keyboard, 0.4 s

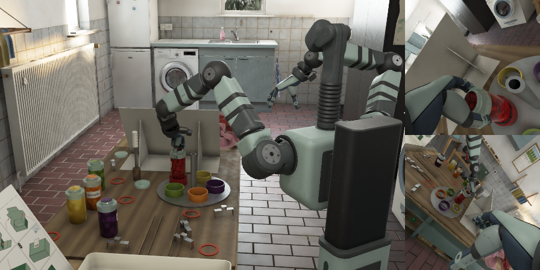R 299 388 1522, 1 100 0, -97 1 23, 81, tips 13 -10 103, 18 89 104, 3 90 105, -11 90 102. L -92 578 1528, -1 100 1, -23 1 -97, 52, tips 13 -4 105, 20 -68 105, 5 -69 105, -8 -36 47. Base. Camera 720, 0 31 95, 100 0 0

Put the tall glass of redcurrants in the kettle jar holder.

L> f19 x15
